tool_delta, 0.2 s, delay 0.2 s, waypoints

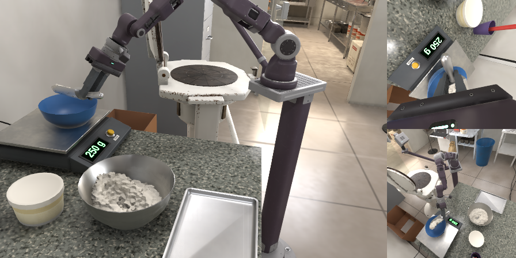R -320 380 937, -52 83 -21, -53 -51 -68, 17. Camera 591, 2 46 89, 100 -5 0

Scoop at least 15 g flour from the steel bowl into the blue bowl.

R495518495478509529483
